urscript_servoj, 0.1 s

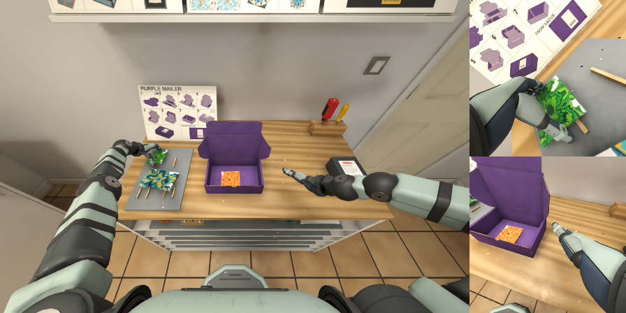R joints 135 70 28 132 24 8 -16, 417 -183 996, -11 66 -74, 96 -10 -24, 23, tips 47 87 62, 22 120 81, 4 126 89, -15 121 82. L joints 78 31 31 17 -11 -38 -35, 672 412 872, 0 -16 -99, -100 10 -2, 81, tips 13 15 102, 17 -91 103, 3 -90 105, -11 -90 102. Torso joints 793. Base. Head 0 50. Camera 132 0 1522, 64 0 -77, 0 -100 0
servoj([2.3492, 1.2270, 0.4850, 2.3024, 0.4233, 0.1467, -0.2853]) # right
rq_move(181) # right
set_thumb([0.047, 0.087, 0.062]) # right
set_index([0.022, 0.120, 0.081]) # right
set_middle([0.004, 0.126, 0.089]) # right
set_ring([-0.015, 0.121, 0.082]) # right
servoj([1.3541, 0.5359, 0.5346, 0.3020, -0.1900, -0.6648, -0.6126]) # left
rq_move(0) # left
set_thumb([0.013, 0.015, 0.102]) # left
set_index([0.017, -0.091, 0.103]) # left
set_middle([0.003, -0.090, 0.105]) # left
set_ring([-0.011, -0.090, 0.102]) # left
set_torso([0.793])
set_base([0.000, 0.000, 0.0000])
set_head([0.0019, 0.8736])

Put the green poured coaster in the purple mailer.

set_middle([0.004, 0.130, 0.085]) # right
set_ring([-0.015, 0.122, 0.082]) # right
servoj([1.3521, 0.5356, 0.5358, 0.3000, -0.1888, -0.6669, -0.6134]) # left
rq_move(16) # left
set_thumb([0.013, 0.010, 0.103]) # left
set_middle([0.004, -0.087, 0.105]) # left
set_ring([-0.011, -0.086, 0.102]) # left
set_base([0.000, 0.000, 0.0003])
set_head([0.0047, 0.8732])
